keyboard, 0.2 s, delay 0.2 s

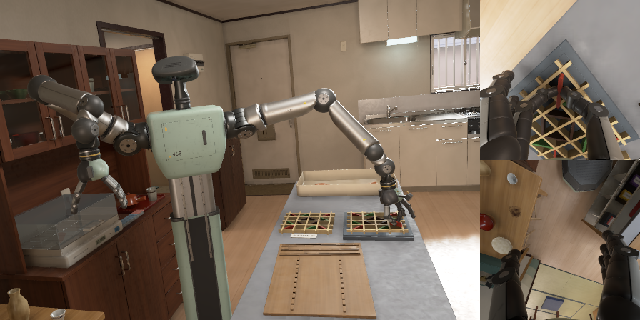R -473 330 1136, 0 100 0, 97 0 23, 126, tips 0 -75 145, 23 74 147, 0 74 147, -23 74 147. L 569 627 1479, 15 99 -2, -86 13 -49, 0, tips 0 9 144, 23 -78 145, 0 -9 146, -23 -78 146. Base. Camera 687, -2 20 98, 99 11 0

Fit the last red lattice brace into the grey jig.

L> f2 w1 i1
